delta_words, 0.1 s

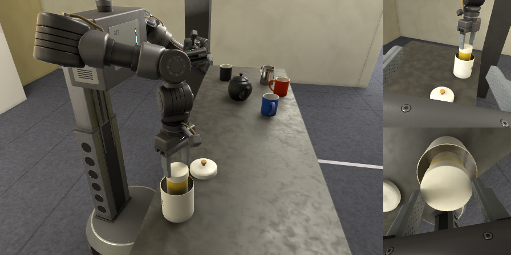R -43 474 583, -1 100 0, -65 0 -76, 62. L 17 317 1017, 10 7 -99, -98 17 -9, 110. Camera 651, 0 51 86, 100 0 0

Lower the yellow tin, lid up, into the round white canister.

R down 30 cw 1 close 13 L right 0
